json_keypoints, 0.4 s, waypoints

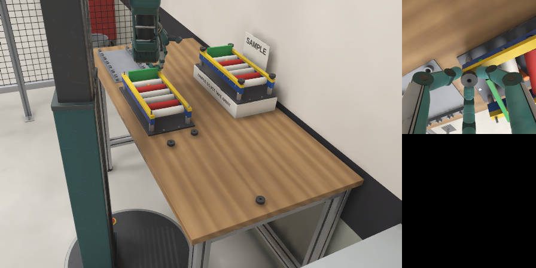R 158 462 92, 0 -1 -100, -68 -73 0, 27, tips 0 -22 152, 19 11 153, -19 11 153. Base. Camera 16 -981 756, 20 80 -57, 98 -19 7
{"arm": {"points": [157.3, 463.2, 212.3, 173.8, 479.4, 92.2, 141.5, 444.8, 92.5], "thumb": [0.0, -21.6, 152.4], "index": [18.9, 10.9, 152.8], "middle": [-19.4, 11.2, 152.8]}, "base": [0.0, 0.0, 0.000]}

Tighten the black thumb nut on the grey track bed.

{"arm": {"points": [156.8, 463.4, 212.0, 181.4, 488.4, 91.9, 132.8, 436.1, 92.2], "thumb": [0.0, -34.0, 152.5], "index": [29.0, 16.6, 152.8], "middle": [-29.3, 17.2, 151.8]}}
